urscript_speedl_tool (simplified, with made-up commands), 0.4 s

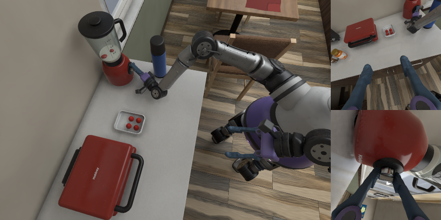R -196 729 562, -68 -7 73, -8 -98 -16, 31. L 202 516 98, -72 67 18, 26 1 97, 70. Camera 1725, -3 92 38, 100 3 0

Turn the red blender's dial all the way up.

right: speedl(in_tool([0.000, 0.000, 0.000, -0.01, 0.00, 0.00]), a=5)
right: rq_move(254)
left: speedl(in_tool([0.000, 0.000, 0.000, 0.00, 0.00, 0.00]), a=5)
left: rq_move(77)
